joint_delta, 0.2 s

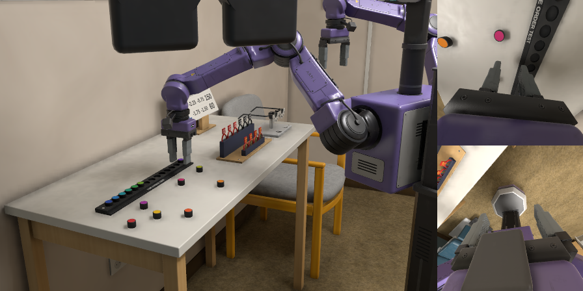R joints 149 24 70 84 95 130 -170, 416 -80 1094, 0 0 -100, 0 -100 0, 94. L joints 140 1 -53 91 55 -78 -99, 435 544 862, 0 0 -100, 86 50 0, 38. Torso joints 558. Base. Camera -726 1169 1309, 80 -53 -30, -56 -83 -2

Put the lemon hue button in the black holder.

R500500500499500500500500 L515420540579520528518500 B500500500
